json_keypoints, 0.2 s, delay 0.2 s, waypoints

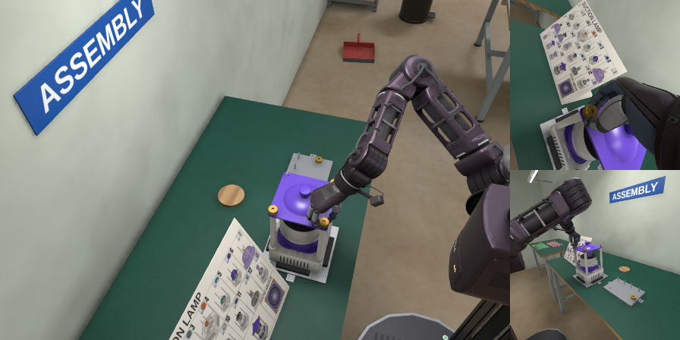R 432 -9 253, -1 0 -100, 84 54 -1, 17, tips 11 23 104, 19 53 105, 5 51 105, -8 34 49, -18 34 44. Base. Camera 370 609 1124, 24 -62 -74, -95 -32 -3
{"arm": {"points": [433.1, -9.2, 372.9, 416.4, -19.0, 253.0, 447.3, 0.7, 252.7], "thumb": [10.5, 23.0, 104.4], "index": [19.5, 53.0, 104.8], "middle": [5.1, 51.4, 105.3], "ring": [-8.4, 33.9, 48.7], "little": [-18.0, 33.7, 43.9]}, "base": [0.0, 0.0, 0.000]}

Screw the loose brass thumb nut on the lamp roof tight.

{"arm": {"points": [433.0, -7.3, 373.7, 422.1, -8.1, 253.7, 444.1, -6.9, 253.7], "thumb": [15.5, 46.0, 96.4], "index": [18.0, 43.4, 101.8], "middle": [4.6, 40.6, 100.3], "ring": [-8.5, 34.3, 48.5], "little": [-17.7, 33.9, 43.5]}, "base": [0.1, 0.1, 0.000]}
